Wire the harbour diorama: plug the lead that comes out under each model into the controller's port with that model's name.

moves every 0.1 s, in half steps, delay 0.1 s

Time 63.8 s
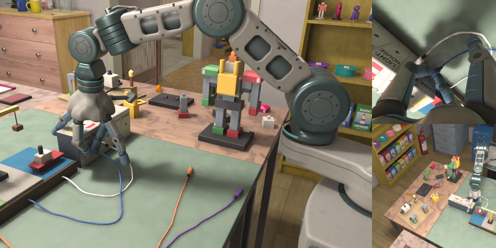C525 R445603432494600503460500408005t500488656i598500655m500512657r383500644e517518418

R496506501501508504500
R496506501502510503500
hold
hold
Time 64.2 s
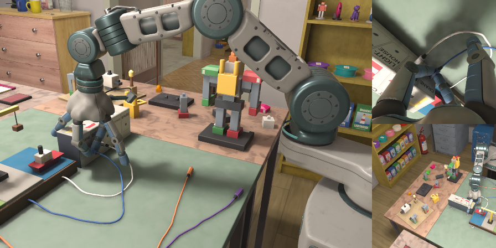C525 R444603432493600503459500409005t500488656i598500656m500512656r384500644e517517418

hold
R493502505t500521487i501500499m500468475r507500505
R492502506498500497500m500466474
R487500506t500522486i500500499
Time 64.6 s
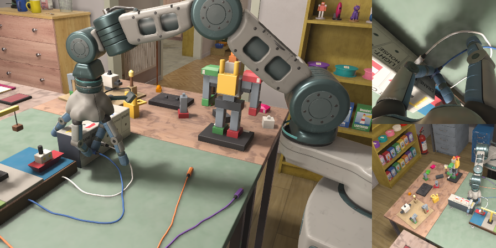C525 R444603432494600503459500409005t500488656i598500656m500512656r384500644e516518418

R486502508498502497500i499500500r507500505
R484504509500502500500r507500505
R484504509501502504500
R487504506503500508500r507500505
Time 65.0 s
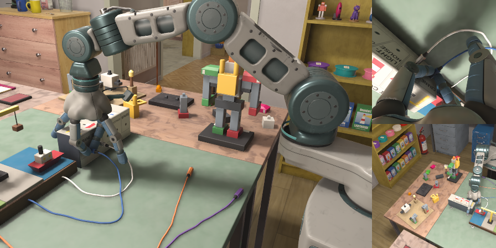C525 R443603433495600503459501409005t500488656i597500656m500512656r388500647e514520418

R490504507504500509500
R492504506
R495502503500502503500
R497502502499502498500
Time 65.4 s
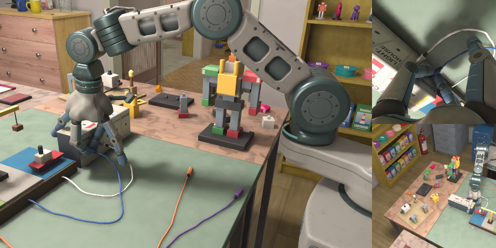C525 R443603433492600504459500409005t500488656i597500656m500512656r387500647e516518418

R498502501499500498500
hold
hold
hold
